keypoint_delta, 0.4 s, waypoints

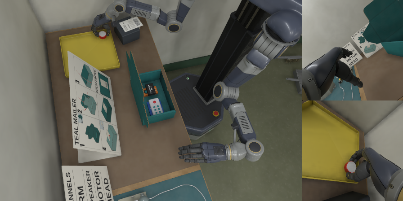R -218 1032 905, 0 100 0, -100 0 -2, 40, tips 15 18 125, 24 73 126, 6 73 126, -10 40 66, -21 39 60. L 219 918 205, -64 76 -1, 76 64 2, 96, tips 15 12 123, 21 -106 124, 4 -106 125, -13 -107 122, -28 -104 102. Base. Camera 1058, 6 90 43, 100 -6 0

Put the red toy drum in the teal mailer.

R504468495484499501518499501t501516497i499492499m500492498r500500495l501501496 L500500500 B500500500
